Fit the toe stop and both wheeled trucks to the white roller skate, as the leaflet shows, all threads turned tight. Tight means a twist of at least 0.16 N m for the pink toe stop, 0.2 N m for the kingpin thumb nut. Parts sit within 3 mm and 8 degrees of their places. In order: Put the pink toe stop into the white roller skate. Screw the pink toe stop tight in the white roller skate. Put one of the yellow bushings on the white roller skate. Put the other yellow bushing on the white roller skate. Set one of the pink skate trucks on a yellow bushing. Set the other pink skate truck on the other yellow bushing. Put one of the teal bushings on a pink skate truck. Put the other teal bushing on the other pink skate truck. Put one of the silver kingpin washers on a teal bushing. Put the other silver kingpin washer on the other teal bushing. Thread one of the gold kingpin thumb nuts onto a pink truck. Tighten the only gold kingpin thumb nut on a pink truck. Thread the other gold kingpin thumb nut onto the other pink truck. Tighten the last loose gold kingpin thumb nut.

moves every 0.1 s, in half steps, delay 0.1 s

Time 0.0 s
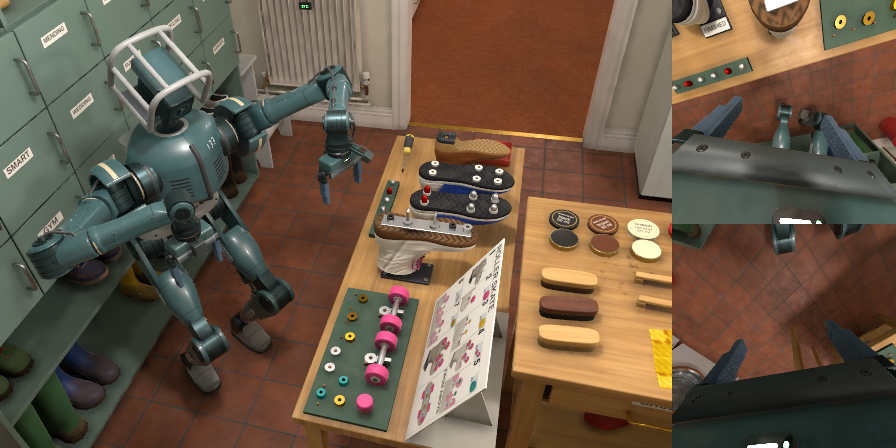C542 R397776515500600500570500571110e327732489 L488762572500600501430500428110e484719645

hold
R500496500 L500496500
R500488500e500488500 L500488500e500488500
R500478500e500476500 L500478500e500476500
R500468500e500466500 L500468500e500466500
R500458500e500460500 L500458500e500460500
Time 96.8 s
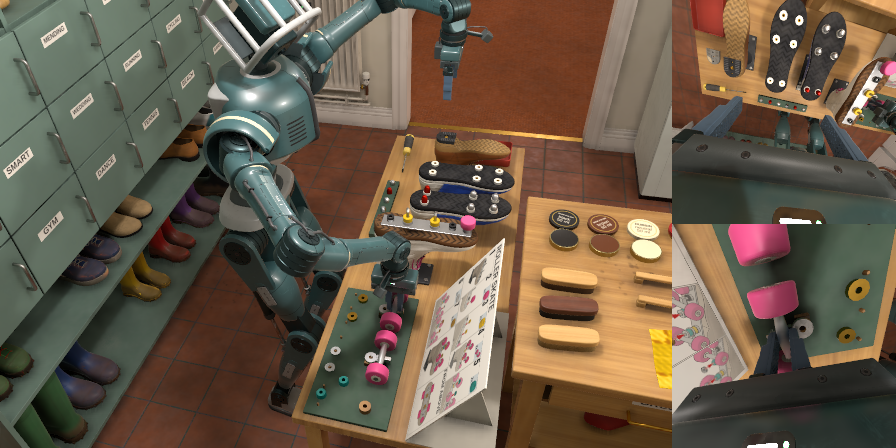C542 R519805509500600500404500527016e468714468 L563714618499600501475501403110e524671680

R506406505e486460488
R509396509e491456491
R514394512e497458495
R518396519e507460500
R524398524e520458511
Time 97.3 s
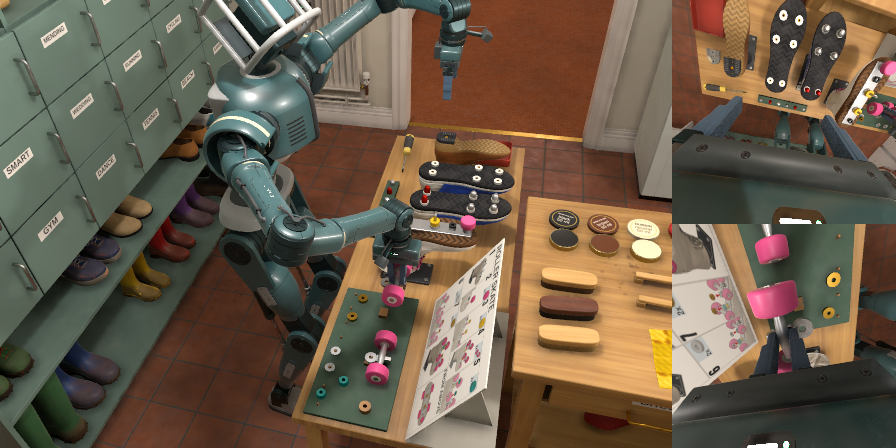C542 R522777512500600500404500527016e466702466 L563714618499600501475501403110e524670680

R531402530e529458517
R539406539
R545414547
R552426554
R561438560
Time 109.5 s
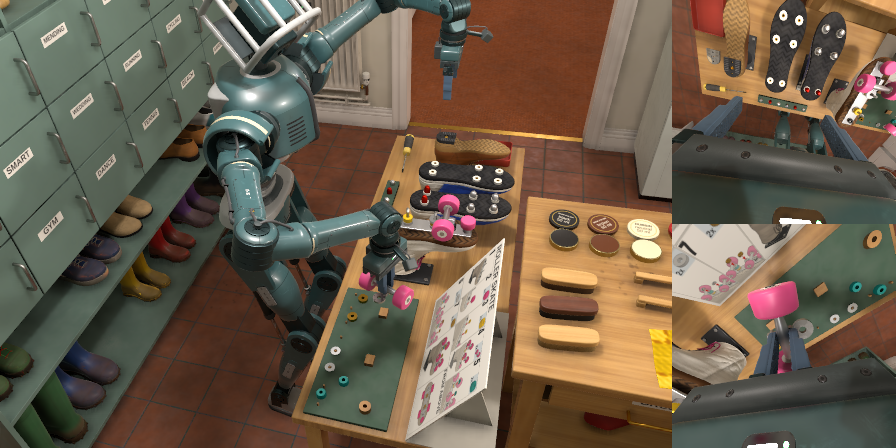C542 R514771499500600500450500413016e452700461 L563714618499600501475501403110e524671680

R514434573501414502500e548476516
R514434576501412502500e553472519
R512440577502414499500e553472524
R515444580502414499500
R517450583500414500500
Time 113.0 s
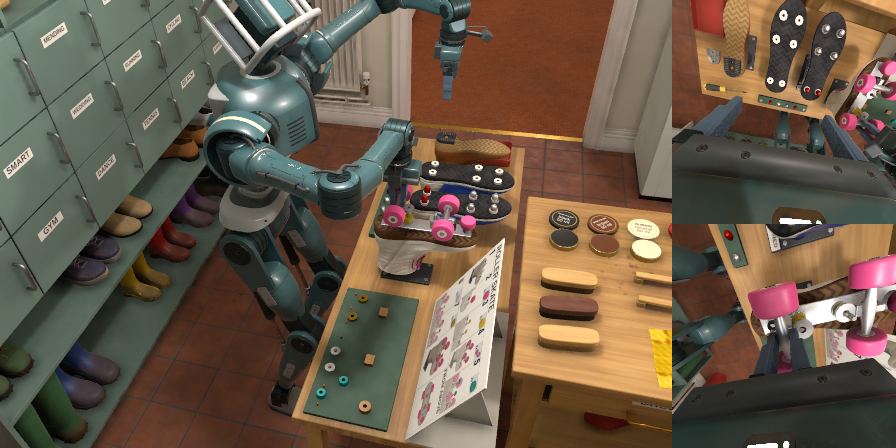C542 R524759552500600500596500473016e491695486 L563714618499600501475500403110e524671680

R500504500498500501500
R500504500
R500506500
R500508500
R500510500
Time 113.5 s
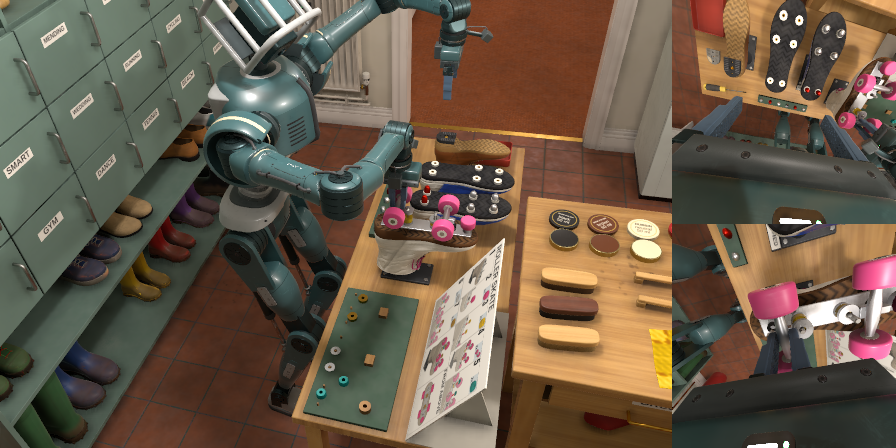C542 R524761552500600500596500473016e492696486 L563714618499600501475500403110e524671680

R500510500
R500510500
R500510500
R500508500
R500506500
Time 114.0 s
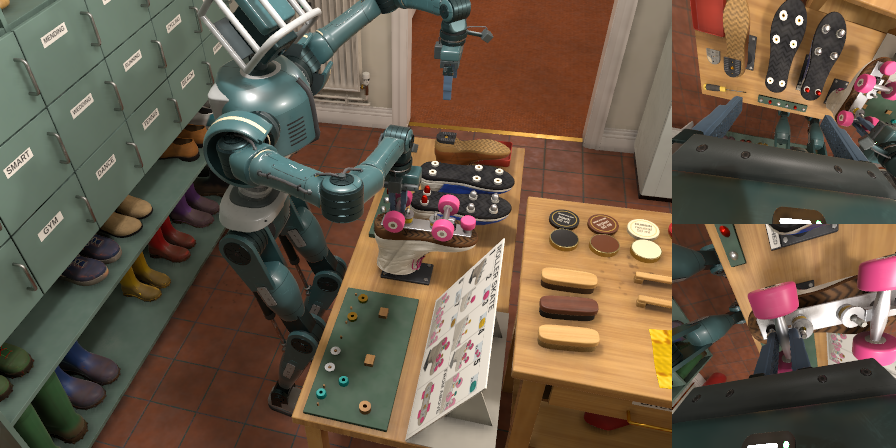C542 R524764552500600500596500473016e492698486 L563714618499600501475500403110e524671680

R500504500
R500502500
hold
hold
R500502500500500500510
R500502500500500500505
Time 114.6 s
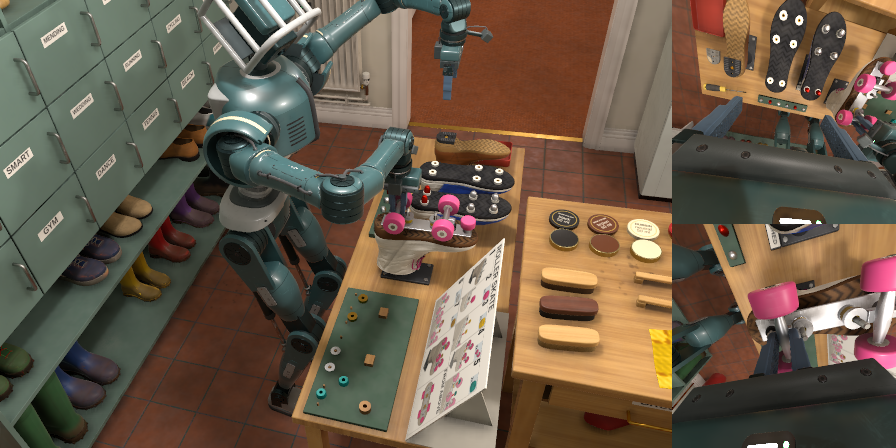C542 R524765552500600500596500473017e492698486 L563714618499600501475501403110e524671680

hold
hold
R502492499
R502478499
R498460494500502500500
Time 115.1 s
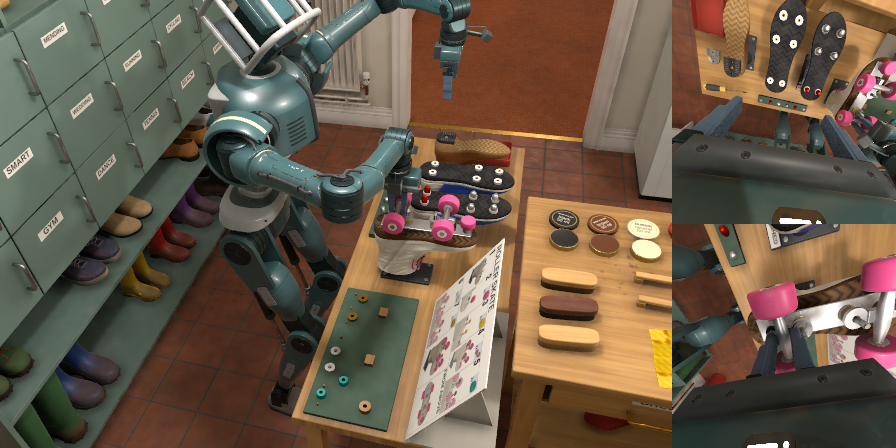C542 R524763552500600500596500473021e492697486 L563714618499600501475500403110e524671680

R490444482500504500500
R481448459500508500500
R472470429500514500500
R465494412500518500520e425496435
R462512407500518500500e416504436
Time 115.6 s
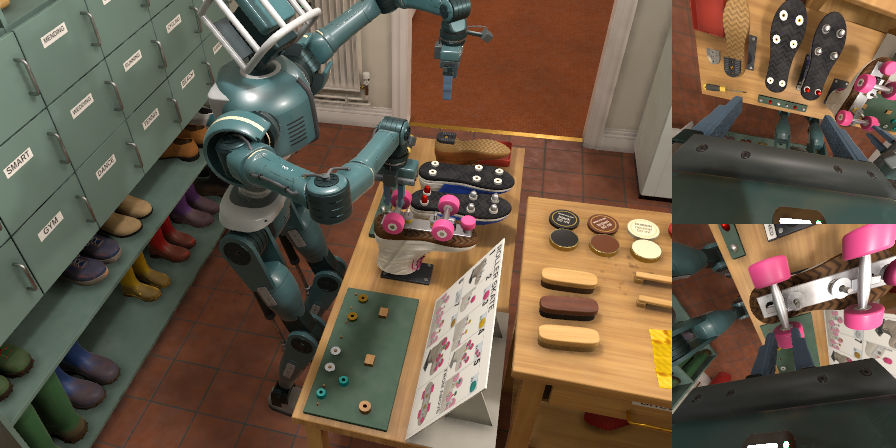C542 R519753541500600500594500465021e479692475 L563714618499600501475500403110e524671680

R463526409501518502500
R464534410501518502500
R464540413498518501500
R465544415498516501500
R466548416498518501500
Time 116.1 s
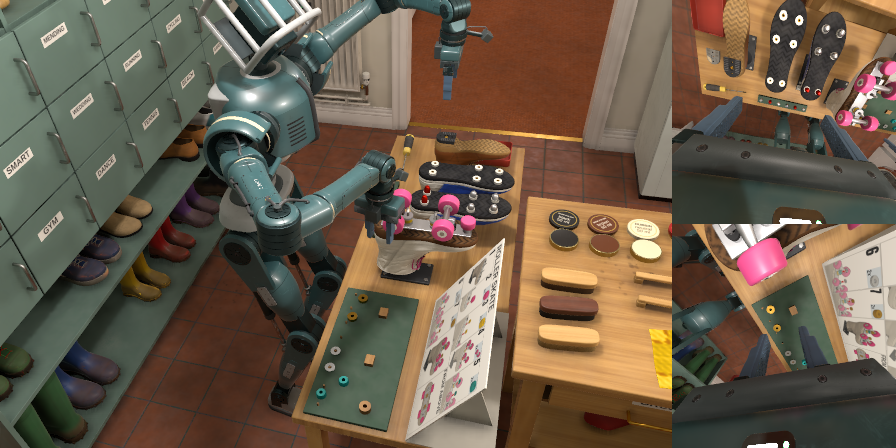C542 R508762514500600501585500448041e455699462 L563714618499600501475500403110e524671680

R467552418500518500500
R465552419500518500500
R465554419498518501500
R468556422497518500500
R469558421499518498500
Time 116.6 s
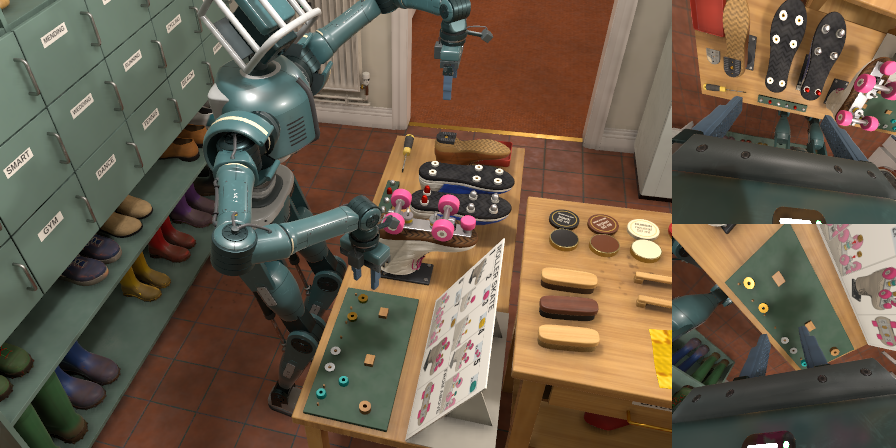C542 R500776493499600500576501435041e434704458 L563714618499600501475500403110e524671680

R469560424500518500500
R469562424500518500500
R470564426500518500500
R470564429500518500500
R471562435500516500500
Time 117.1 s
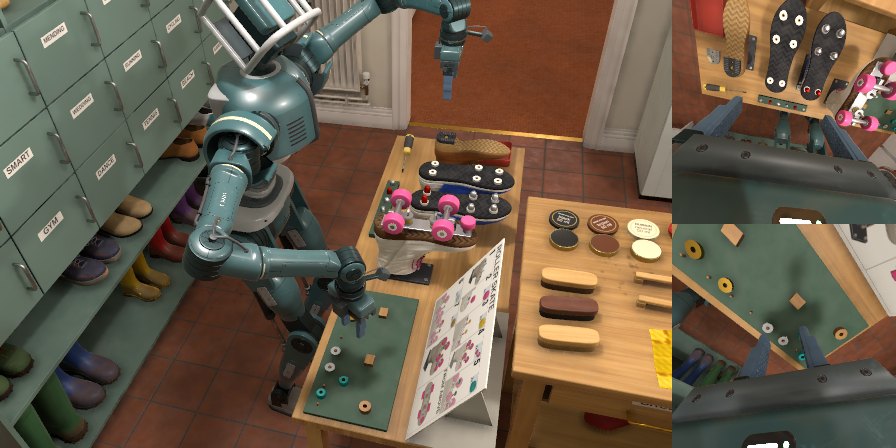C542 R490795470500600501562501422041e425706459 L563714618499600501475500403110e524671680

R477558443499514498500
R483550455499510498500
R487540468e515502497
R492528481
R499516491
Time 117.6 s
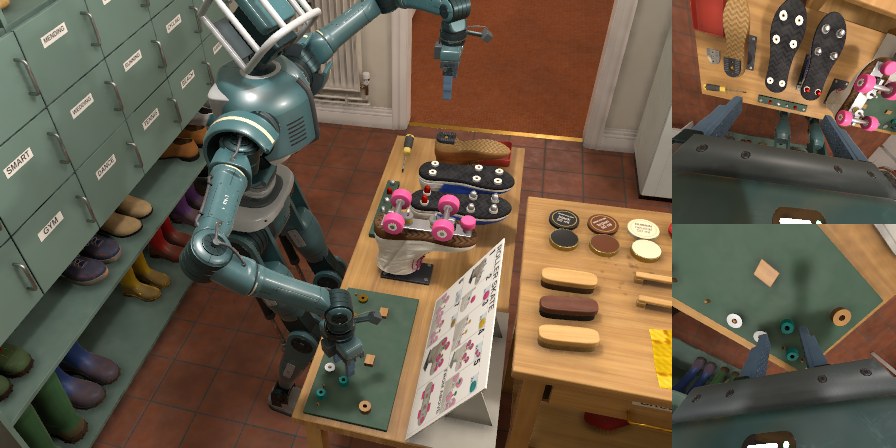C542 R486807459500600500556500417041e426707459 L563714618499600501475500403110e524671680

R498510497
R500502500
hold
hold
hold
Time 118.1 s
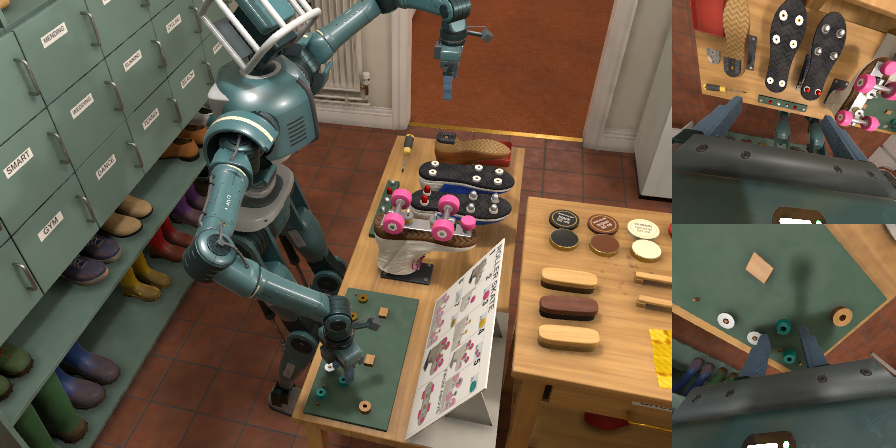C542 R485808459500600500556500417041e427707459 L563714618499600501475500403110e524671680

hold
R498510501
R498522501
R498530501
R501532502
R500526503
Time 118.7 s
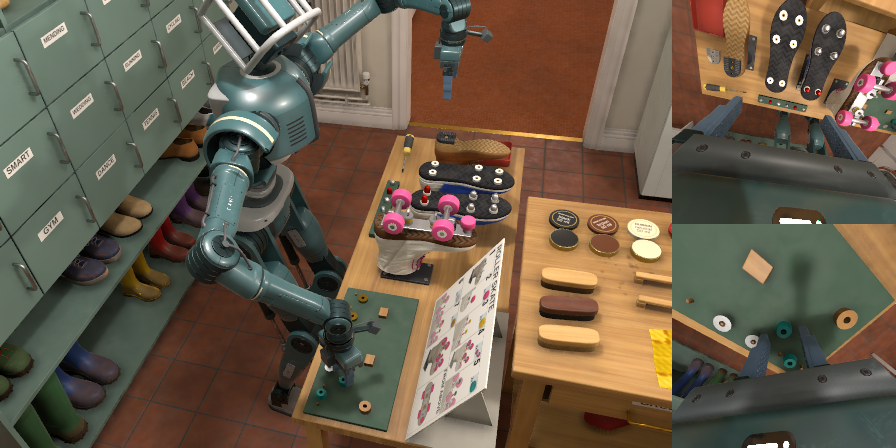C542 R485813459500600500556500417041e430709458 L563714618499600501475501403110e524671680

R498520501
R500512500
R500506500
hold
hold
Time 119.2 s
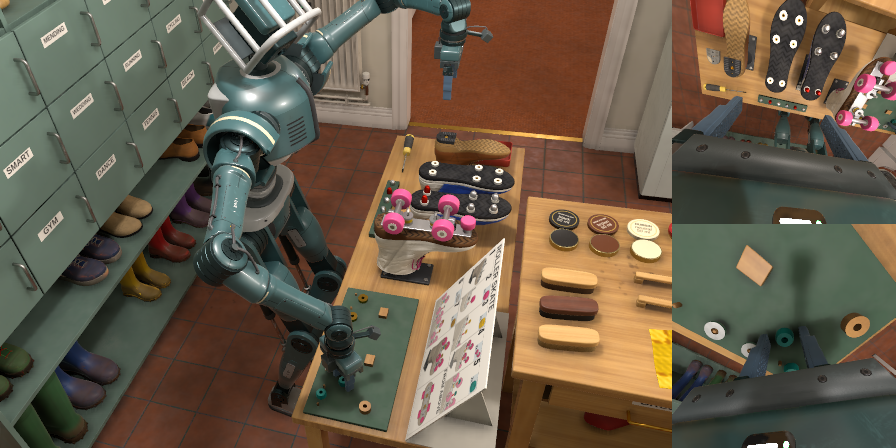C542 R485817459500600500556500417041e432710459 L563714618499600501475500403110e524671680

R500500500498500501460
hold
hold
hold
hold
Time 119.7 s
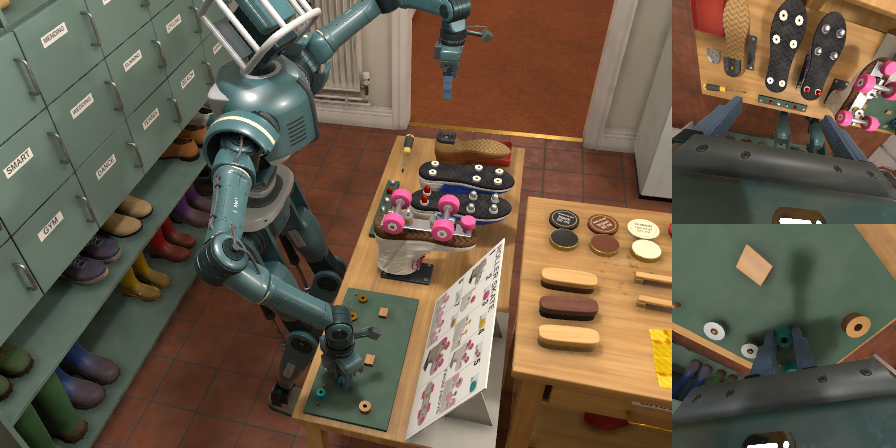C542 R485817459500600500556500417022e432710459 L563714618499600501475500403110e524671680

hold
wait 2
R500484500
R502466503
R513450515502506499500
R525440532502510499500
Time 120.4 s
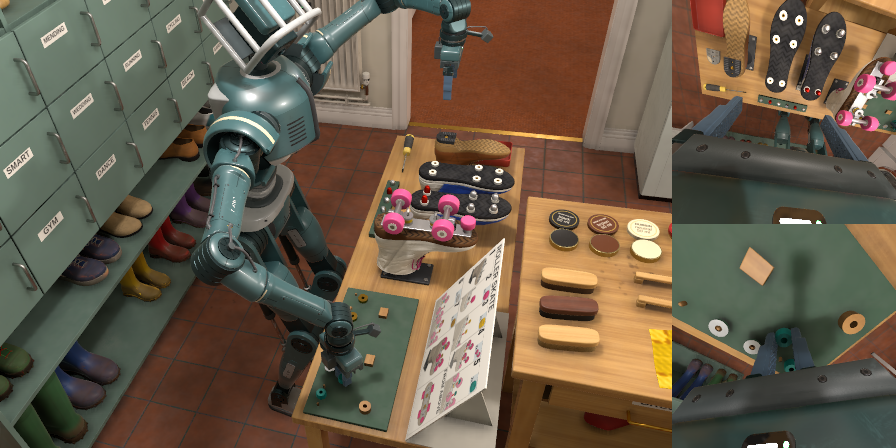C542 R486811461500600500555500416021e429708458 L563714618499600501475501403110e524671680

R534432545500516500500
R541428555501520502500
R544428562501522502500
R546430566500522500500
R549434566500522500500
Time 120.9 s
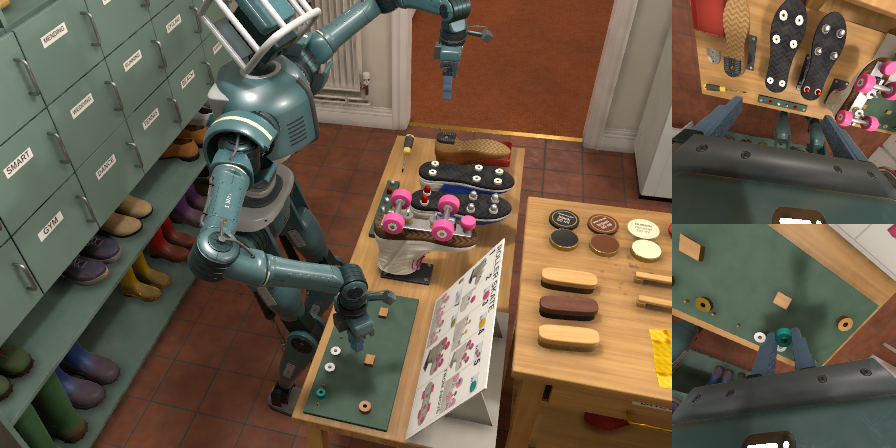C542 R496793474500600500541500409021e431706458 L563714618499600501475501403110e524671680

R550436568500522500500e554488501
R551438569500522500500e564482504
R552440571500522500500
R553444573500522500500
R550446572501522502500
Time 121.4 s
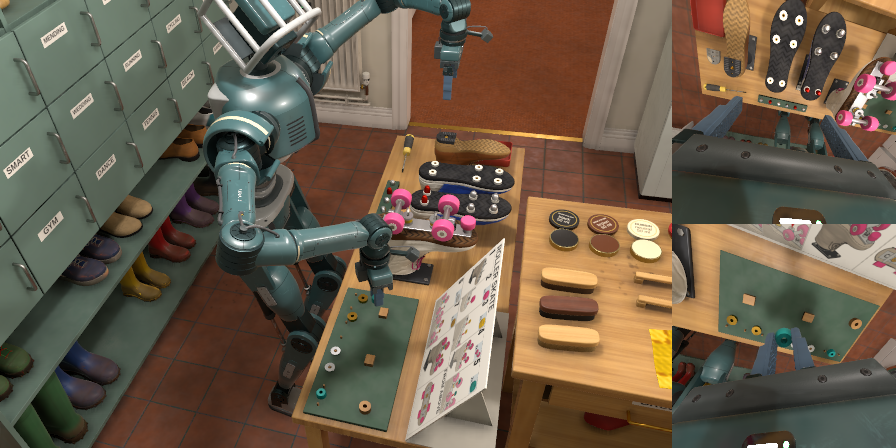C542 R510776493500600500520500402021e448702460 L563714618499600501475501403110e524671680

R553448573501524502500
R556450576502524499500
R555454579502522499500
R557456578500522500500e579472540
R557460578500522500500
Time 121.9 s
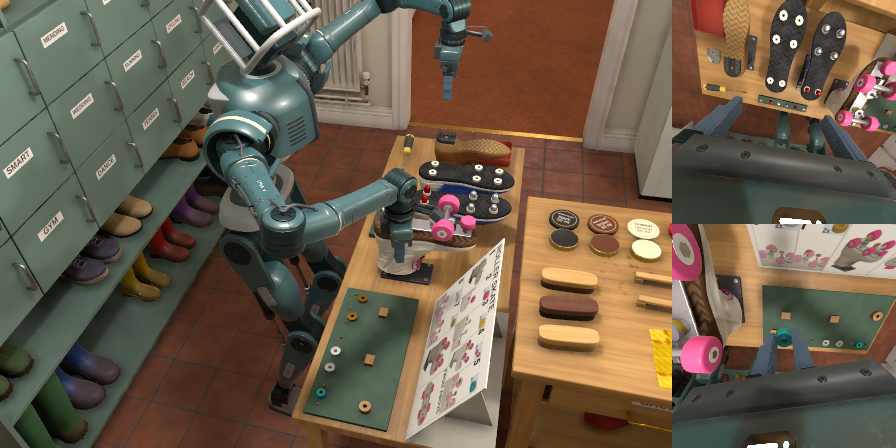C542 R527761516499600500496500400021e470697468 L563714618499600501475501403110e524671680

R558464579500522500500
R559472581500522500500
R559478581499522498500
R553490575500518497500
R546502566502514499500
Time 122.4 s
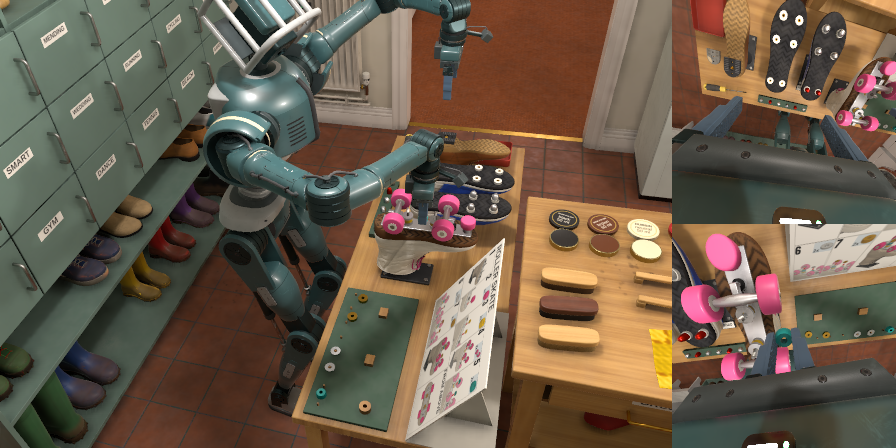C542 R542754538500600500476500403021e490693485 L563714618499600501475501403110e524671680

R535514546502508499500
R522522528
R509522513
R502514503500500500500
hold
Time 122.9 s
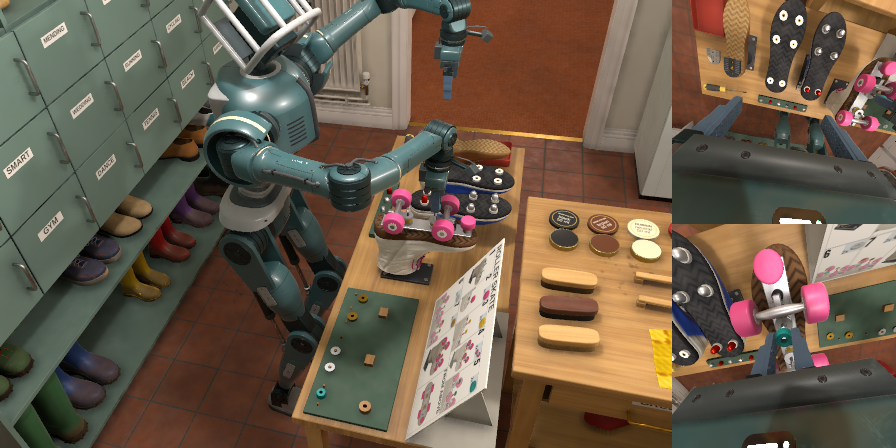C542 R548758546500600500473500404021e496696492 L563714618499600501475501403110e524671680

R500502500
hold
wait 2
R500502500
R498506501
R498508501
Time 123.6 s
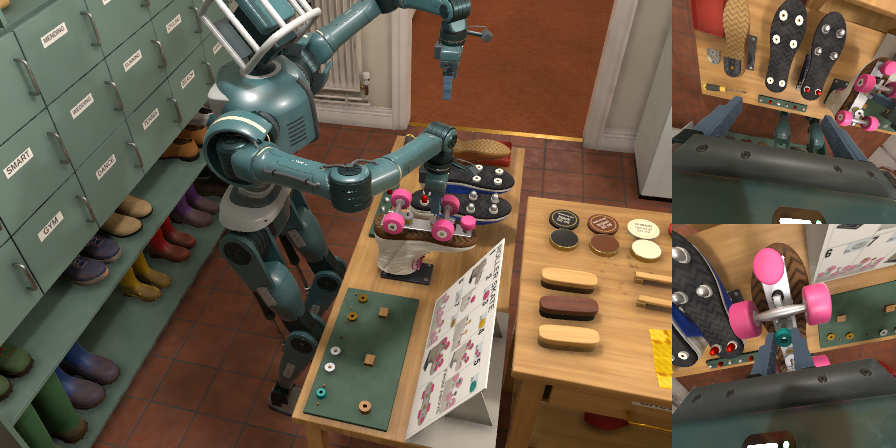C542 R548759546500600500473500404021e496696492 L563714618499600501475500403110e524671680

R500510500
R500512500
R500512500
R500498500
hold
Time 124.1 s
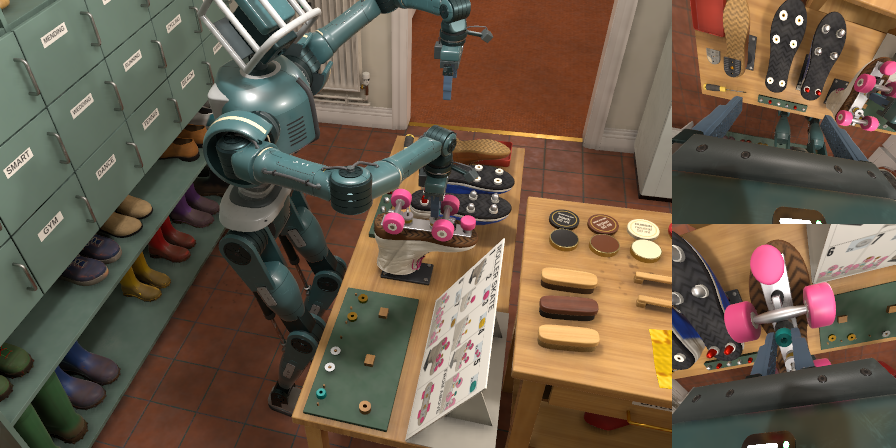C542 R548760546500600500473500404021e496697492 L563714618499600501475501403110e524671680

hold
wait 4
R502502499
hold
R502504499
R500504497
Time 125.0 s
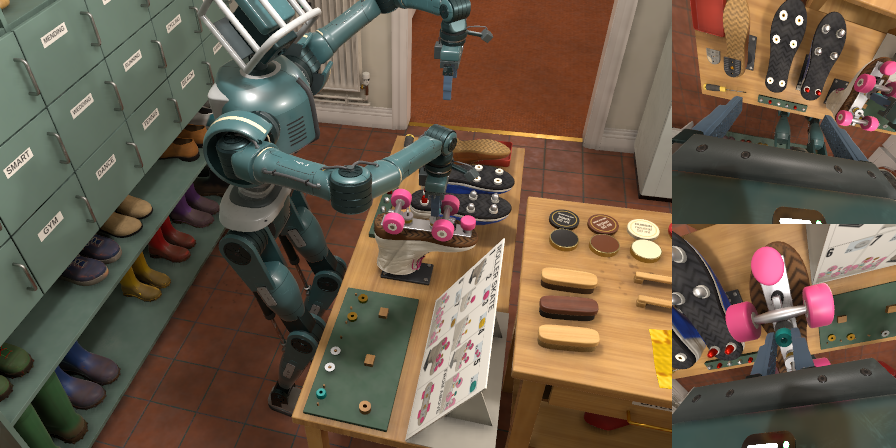C542 R548761546500600500473500404021e496697492 L563714618499600501475500403110e524671680

R499504498
R497504500
hold
R498502501
R498502501
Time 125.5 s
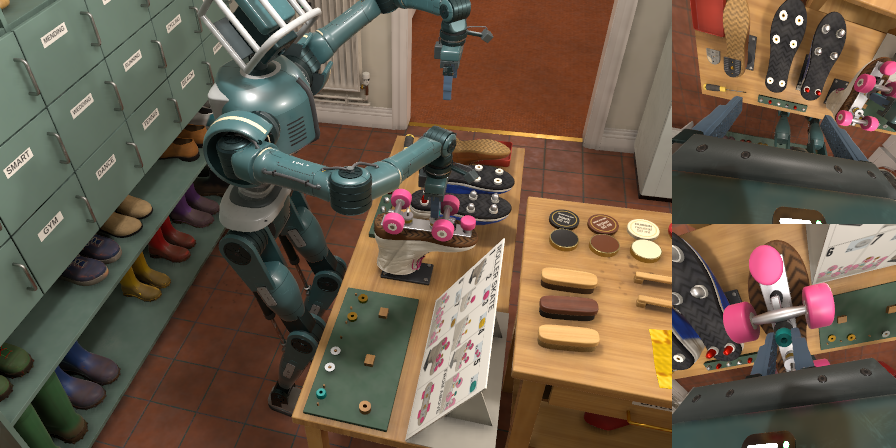C542 R548761545500600500473500404021e496697492 L563714618499600501475500403110e524671680

R500504503
R500504503
R500504503
R501504502
R501504502500500500500
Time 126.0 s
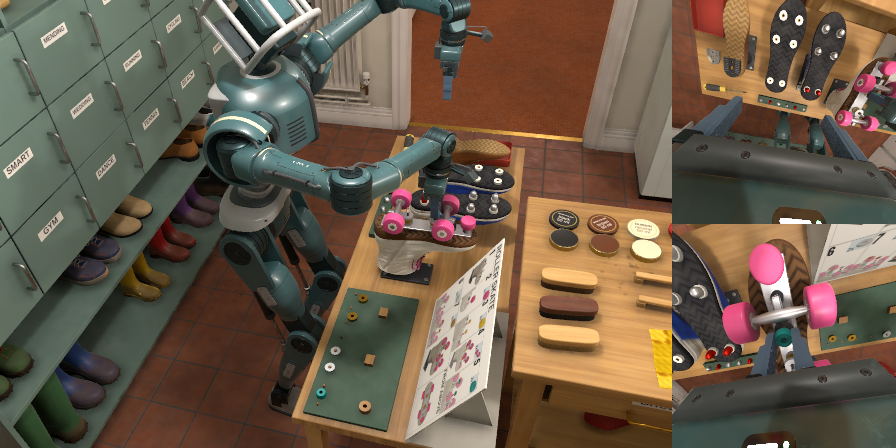C542 R548763546500600500473500404021e497698492 L563714618499600501475501403110e524671680

R503502500
hold
R500500500
R500502500
hold
hold
